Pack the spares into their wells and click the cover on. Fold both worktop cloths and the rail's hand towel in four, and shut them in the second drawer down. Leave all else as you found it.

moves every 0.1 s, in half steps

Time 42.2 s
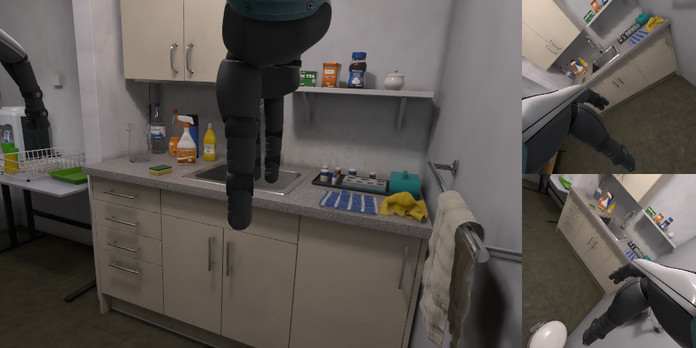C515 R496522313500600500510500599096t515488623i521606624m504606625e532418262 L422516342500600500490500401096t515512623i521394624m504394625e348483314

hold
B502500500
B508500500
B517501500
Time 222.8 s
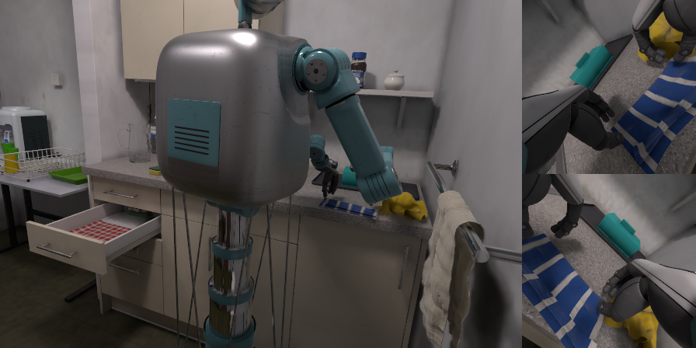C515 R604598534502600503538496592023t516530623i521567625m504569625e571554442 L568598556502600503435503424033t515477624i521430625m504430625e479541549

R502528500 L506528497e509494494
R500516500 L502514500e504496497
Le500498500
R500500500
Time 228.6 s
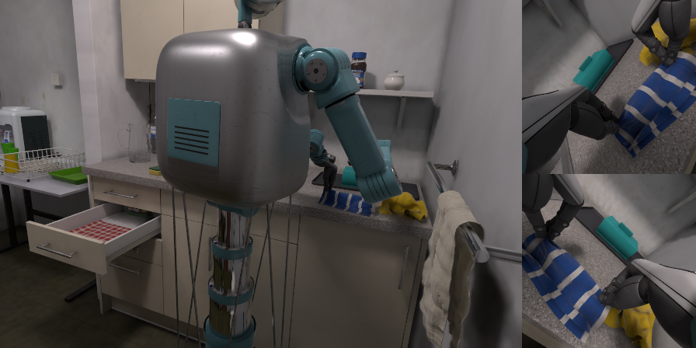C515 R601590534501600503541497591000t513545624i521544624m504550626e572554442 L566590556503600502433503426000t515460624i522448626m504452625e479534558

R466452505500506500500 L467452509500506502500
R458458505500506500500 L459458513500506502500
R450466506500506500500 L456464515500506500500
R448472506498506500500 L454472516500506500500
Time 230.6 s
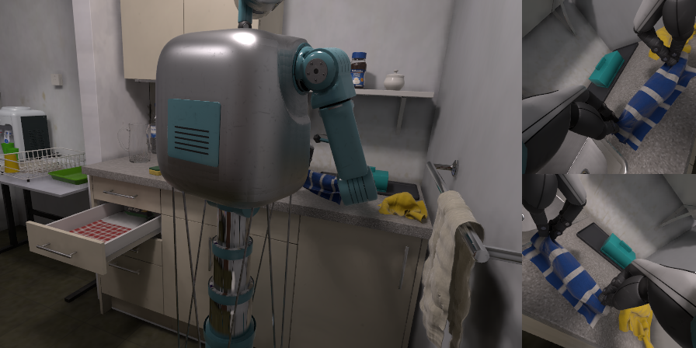C515 R574574538502600502550497587000t513545624i521545624m504550627e561559450 L542574564503600502425503434000t515460624i522448626m504452625e455529577

hold
hold
Rt510543471
hold
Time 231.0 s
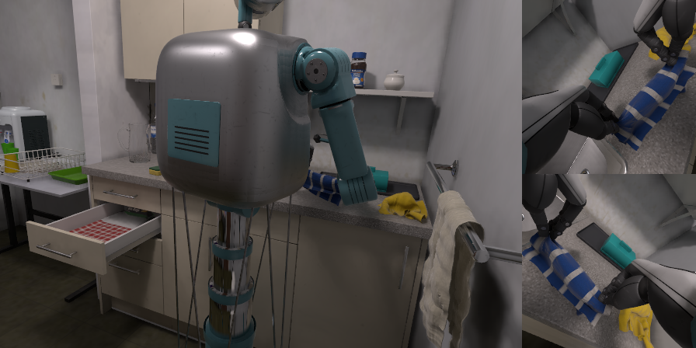C515 R574574538502600502550497587000t513547623i521544624m504550627e561559450 L542574564503600502425503434000t515460624i522448626m504452625e455529577

hold
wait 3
R505512505500502500500 L503512504
R508524509 L507524507
R508532513 L510532511500500502500
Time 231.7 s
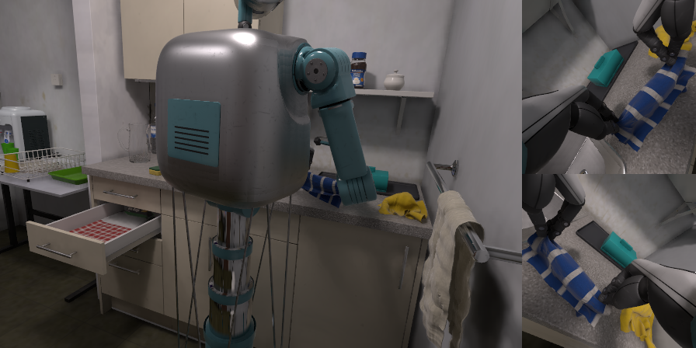C515 R575578539502600502551497586000t513547623i521544624m504550627e561559450 L543578565502600502425503434000t515460624i522448626m504452625e455530577

R510534513500500502500 L512534512
R512534514 L512536514
R513534516 L513534516
R513532518 L513532516
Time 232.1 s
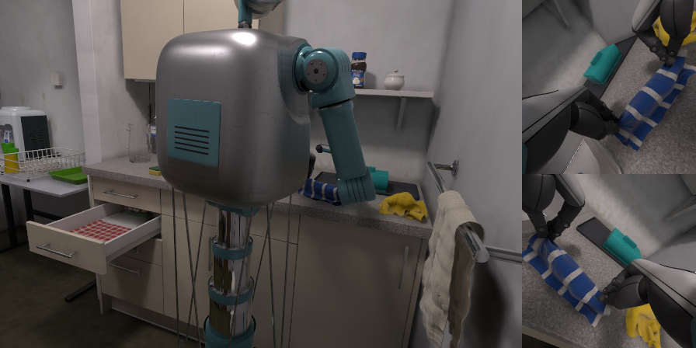C515 R578585542501600502551498586000t513547623i521544624m504550627e560560451 L546585568502600502425503434000t515460624i522448626m504452625e457532575

R515532518 L515530518
R517530519 L517530519
R517530519 L518530521
R516528522 L516530522
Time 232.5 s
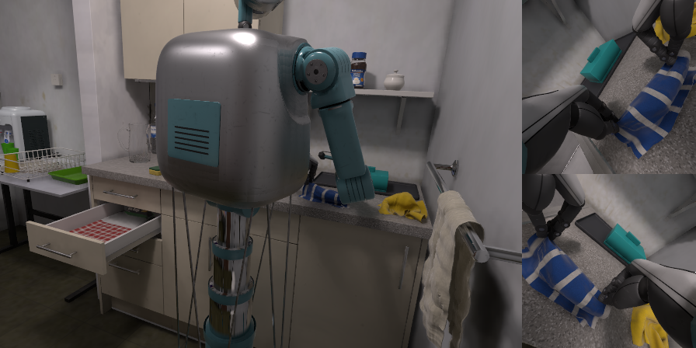C515 R581592546501600502551498586000t513548623i521544624m504550627e560559453 L549592572501600502425503434000t515460624i522448626m504452625e459533573

R516528522 L515528520
R518528521 L518528521
R518528521 L518526521e519496493
R520524523 L520524523
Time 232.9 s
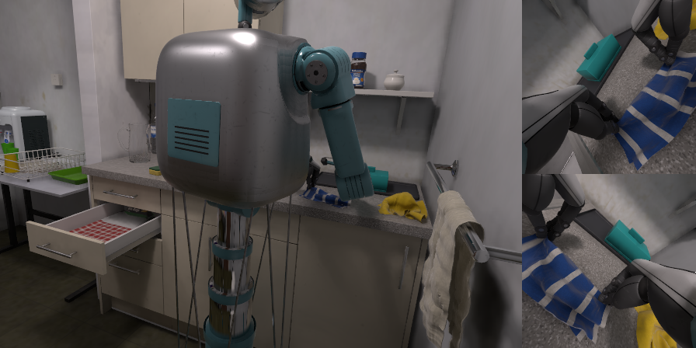C515 R585597551501600502551498586000t513548623i521544624m504550627e561559457 L553597577502600502425503434000t515460624i522448626m504452625e462534571

R520522523 L520522525
R518520521 L518520521
R515516518 L513514520
R510508511 L508508511
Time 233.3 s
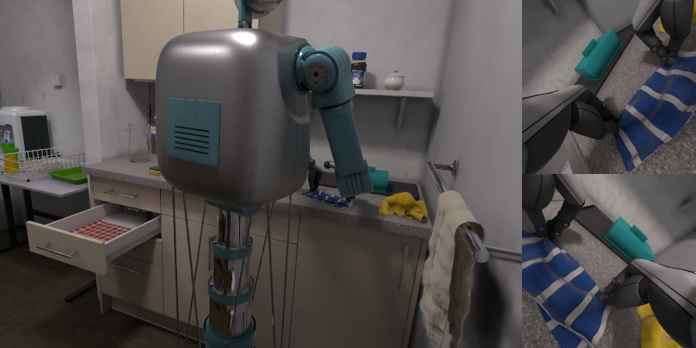C515 R589601555501600502551497586000t513548623i521544624m504550627e562557461 L557601581502600502425503434000t515460624i522448626m504452625e466533568

L503502504
L500500500
hold
hold
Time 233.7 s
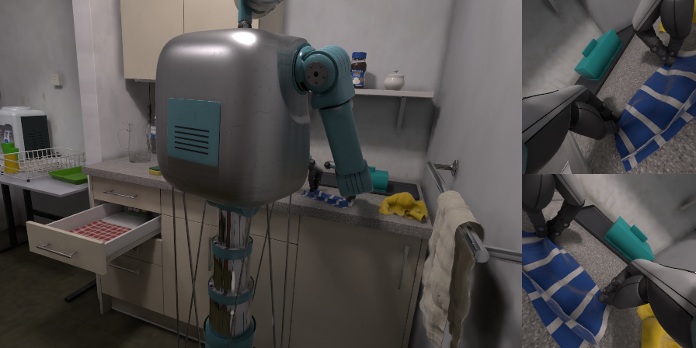C515 R589601555501600502551497586000t513548623i521544624m504550627e562557462 L557601582502600502425503434000t515460624i522448626m504452625e467533568

hold
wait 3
Rt509542471i495474482m502481488 Lt507453470m502517489
Rt507529483i497485491m501491493 Lt504466481i497522488m501508494
Rt504500497i500506499m500507498 Lt501494496i499498498m500491499
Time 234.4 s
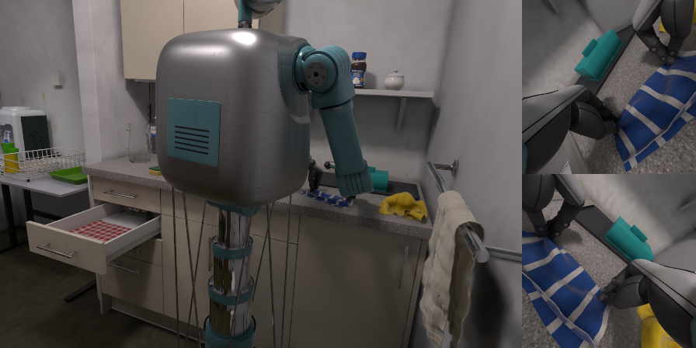C515 R589601555501600502551497586000t513549623i522546624m503551626e562557462 L557601582502600502425503434000t516460624i522448626m504451625e467533568

Rt502477502i500522502m500514499 Lt500515500i499483500m500483500
Rt503472502i500521502m501518499 Lt500519500i499482499m500482499
Rt503477502i501518501m501514500 Lt500520501i500484499m500483500
Rt501491500i499508500 Lt499508501i500494500m500492501
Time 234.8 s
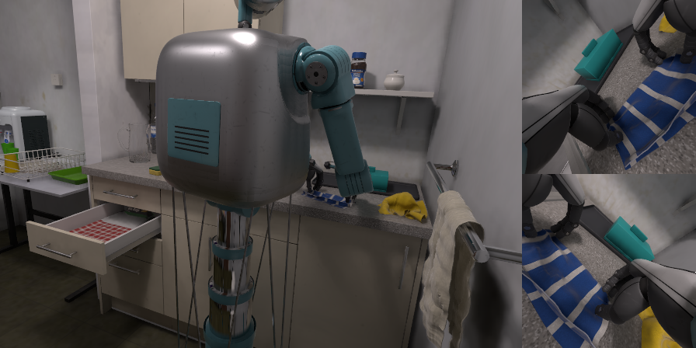C515 R589601555501600502551497586030t515524624i522568625m504569625e562557462 L557601582502600502425503434032t515477624i521429625m504430624e467533568

Rt500498500 Lm500497501
Ri499501500 Lt500499500
Li500501500
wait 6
R500498500 L500498500
R500484500 L500486500
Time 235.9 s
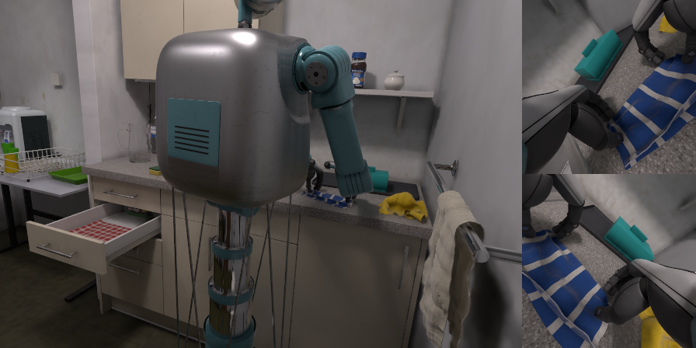C515 R589601555501600502551497586032t515523624i521570625m504571625e562557462 L557601581502600502425503434033t515477624i521429625m504429625e467533568

R500470500 L500470500500502500500
R498456500500490500500 L499456496500510500500
R494450501500480500500 L498450490500518500500
R494462503500474500500 L499464484500526500500
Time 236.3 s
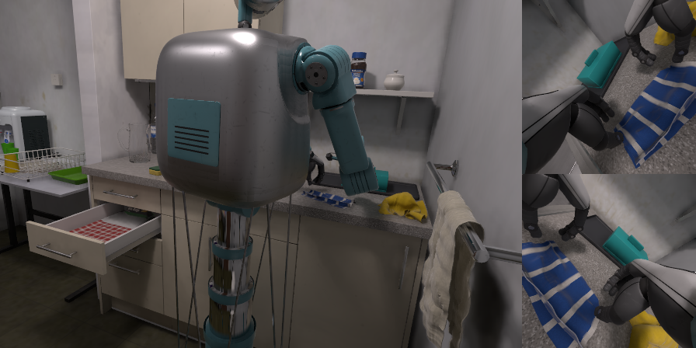C515 R588592556501600503542497591032t515523624i521570625m504571625e565556461 L557592580502600502419503441033t515477624i521429625m504429625e464530572

R492482503500468500500 L499480482500534500500
R492492501500466500500 L499492480498536500500e487482520
R494494501500468500500 L497494480498536500500e489480520
R494496501500470500500 L497494480500536500500
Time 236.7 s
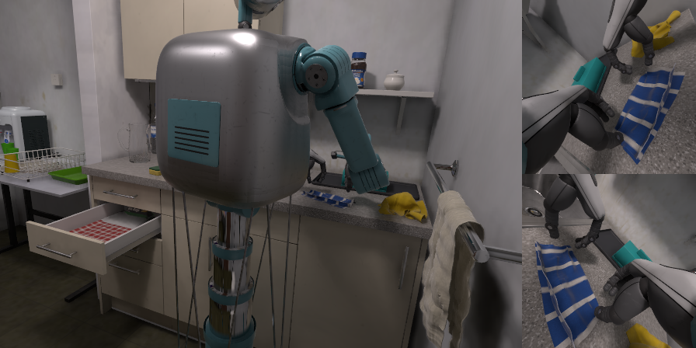C515 R587590556501600503520497598032t515523624i521570625m504571625e571553460 L556590576503600501407503464033t515477624i521429625m504429625e462527576

R494496501500468500500 L499494480500536500500
R492494501500468500500 L498496478498538500500
R492494501500468500500 L499496480498538500500
R492496503500468502500 L499496482500536500500
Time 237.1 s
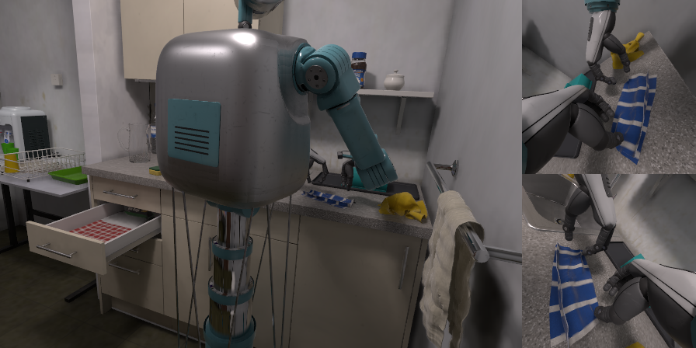C515 R585589556500600503496497600032t515523624i521570625m504571625e576550461 L556589571503600500400503491033t515477624i521429625m504429625e461523579

R492496503500466502500 L499496480500536500500
R491496506500466500500 L501498482500536500500
R487500508500464500500 L503500481500536500500
R486502514500464500500 L507500481500536500500
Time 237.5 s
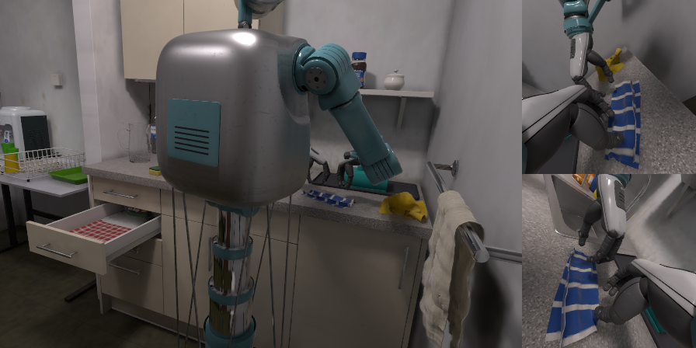C515 R583588557500600503474497596032t515523624i521570625m504571625e579547464 L556588568503600500401503514033t515477624i521429625m504429625e462520579

R487502518500464500500 L511504480500536500500
R485504519500464500500 L513506482500538500500
R485504519500464500500 L513506482500538500500
R485506521500464500500 L513504482500536500500
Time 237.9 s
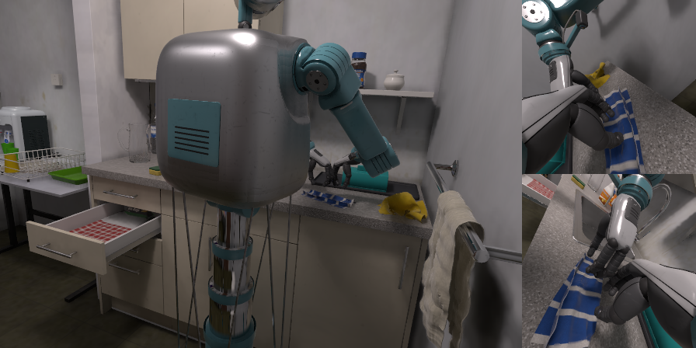C515 R579589562499600503446497584032t515523624i521570625m504571625e580544471 L559590563503600499410503543033t515477624i521429625m504429625e468521576

R485504521500464500500 L513504482500536500500
R487504518500466500500 L514504484500534500500
R488504516500472500500 L512504484500530500500
R492504511500480500500 L508504489500522500500
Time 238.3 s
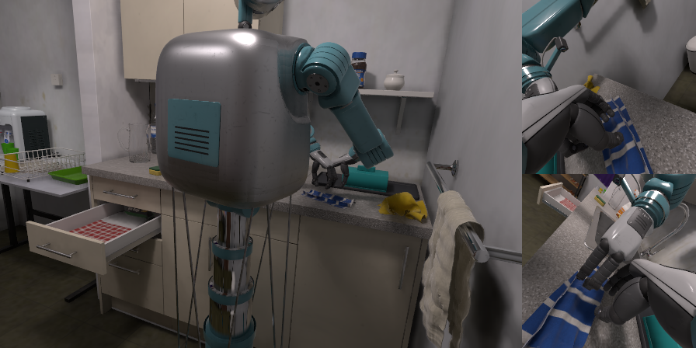C515 R577590566498600502428497570032t515523624i521570625m504571625e579539481 L562590560502600498422503563033t515477624i521429625m504429625e475523570

R493502507500486500500 L505502493500514500500
R498500502500492500500 L501500496
L500500498500502500500
R500500500
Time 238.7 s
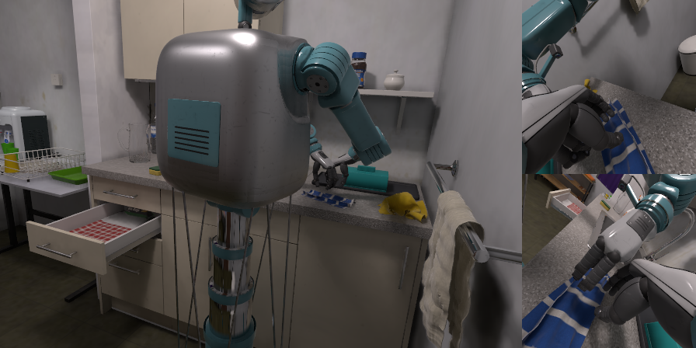C515 R576590566498600502425497566032t515523624i521570625m504571625e579538484 L562590559502600498425503566033t515477624i521429625m504429625e477523568

hold
R498502502 L500502502
R497508505498502502500 L506508499504500497500
R495518507496502503500 L510516498506502497500
R495526509494502503500 L512526496506502497500
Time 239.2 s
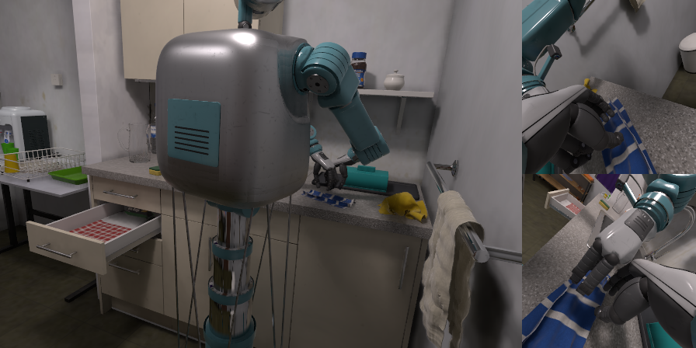C515 R575592567497600501426497567032t515523624i521570625m504571625e577538486 L563592559504600500425503566033t515477624i521429625m504429625e478524567

R495530509495502505500 L514530496503502495500
R495532509 L510532498503502495500
R497534505 L506532499
R500528502 L504530497
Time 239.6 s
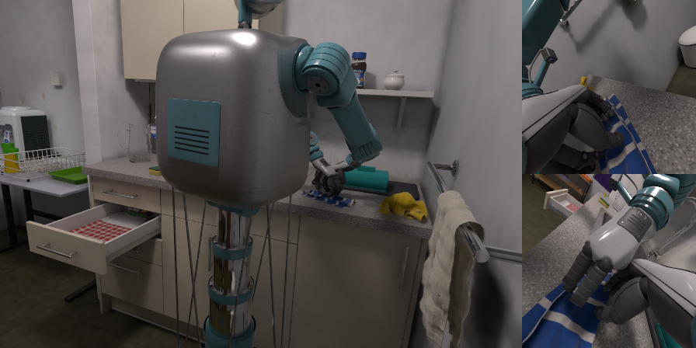C515 R575599569494600499426497568032t515523624i521570625m504571625e574536491 L565599558506600502426503568033t515477624i521429625m504429625e482527562

R500522500 L502522500
L500512500
R500504500498500500500
hold
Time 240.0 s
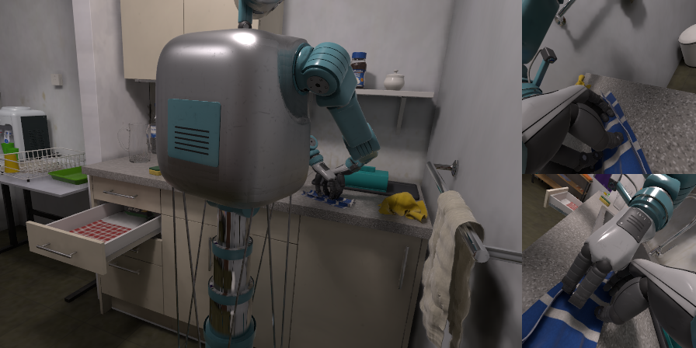C515 R575602569494600498426497568032t515523624i521570625m504571625e573536492 L565602558506600502426503567033t515477624i521429625m504429625e484528559

hold
hold
R500502500 L500502500
R500506500 L500504500
R500506500 L502506500
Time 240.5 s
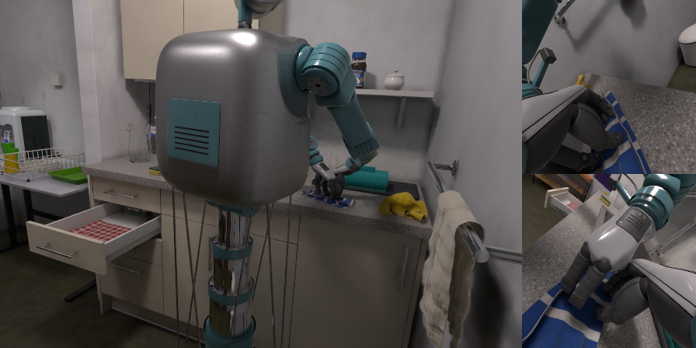C515 R575603569494600498426497568032t515523624i521570625m504571625e573536493 L565602558506600502426503567033t515477624i521429625m504429625e484528559

R500506500 L502506500
L500506500
hold
L500506502
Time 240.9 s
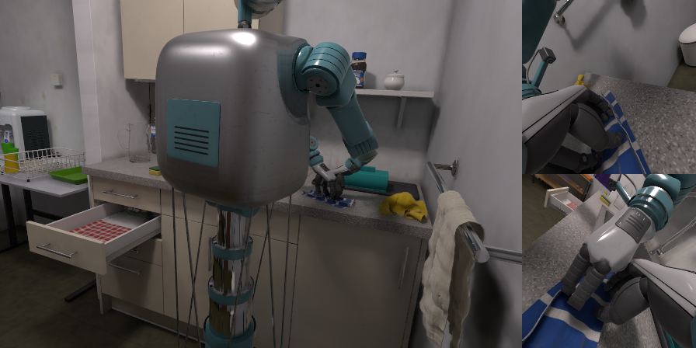C515 R575603569494600498426497568032t515523624i521570625m504571625e573535493 L565603558506600502426503567033t515477624i521429625m504429625e485528558

hold
Lt500497500i500502500m500502500
Rt500501500m499499501 L498506500t500491499i500506499m500503499
Lt501486497i500509498m500505499
